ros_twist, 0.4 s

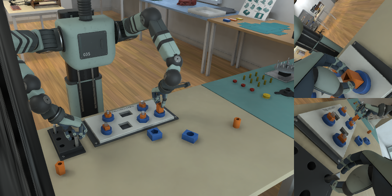R 491 -227 65, 0 0 -100, 12 99 0, 26, tips 13 20 104, 20 59 105, 5 58 105, -9 34 55. L 458 185 78, -1 1 -100, 100 3 -1, 20, tips 12 -23 104, 19 -56 105, 6 -56 105, -8 -36 47. Base. Camera 1344 -406 698, -75 44 -49, 50 87 1

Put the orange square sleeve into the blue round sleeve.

right_twist: {linear: {x: 0.000, y: 0.000, z: -0.006}, angular: {x: 0.00, y: 0.00, z: 0.00}}
right_gripper: {position: 0.026}
right_thumb: {thumb_x: 0.000, thumb_y: 0.000, thumb_z: 0.000}
right_index: {index_x: 0.000, index_y: 0.000, index_z: 0.000}
right_middle: {middle_x: 0.000, middle_y: 0.000, middle_z: 0.000}
right_ring: {ring_x: 0.000, ring_y: 0.000, ring_z: 0.000}
left_twist: {linear: {x: 0.000, y: 0.000, z: -0.034}, angular: {x: 0.00, y: 0.00, z: 0.00}}
left_gripper: {position: 0.005}
left_thumb: {thumb_x: 0.000, thumb_y: 0.007, thumb_z: 0.003}
left_index: {index_x: 0.000, index_y: 0.000, index_z: 0.000}
left_middle: {middle_x: -0.002, middle_y: -0.002, middle_z: 0.002}
left_ring: {ring_x: 0.000, ring_y: 0.000, ring_z: 0.000}
cmd_vel: {linear: {x: 0.000, y: 0.000}, angular: {z: 0.000}}
